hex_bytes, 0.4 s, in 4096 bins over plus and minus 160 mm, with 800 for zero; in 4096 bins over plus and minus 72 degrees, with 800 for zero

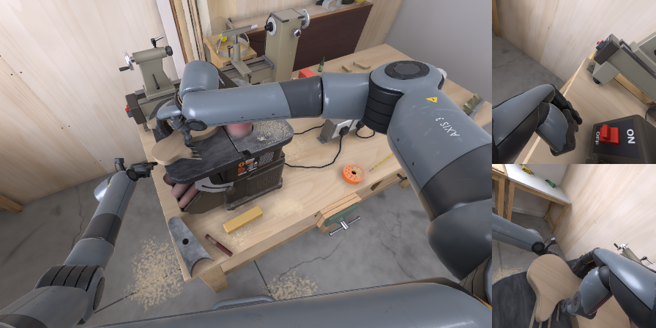R -194 469 431, 0 100 -1, -89 1 46, 48, tips 17 13 124, 26 78 124, 6 77 124, -14 43 56. L -368 730 514, 68 43 60, 73 -45 -51, 0, tips 23 -44 81, 24 -48 124, 6 -44 75, -13 -40 67. Base. Head -7 54. Camera 1579, 0 81 58, 100 0 0

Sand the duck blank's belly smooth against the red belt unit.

8038268007FF7F9841A5F800800800800800800800800800800800800800800800800800800FFF800800800800800800800800800800800800800800800800800
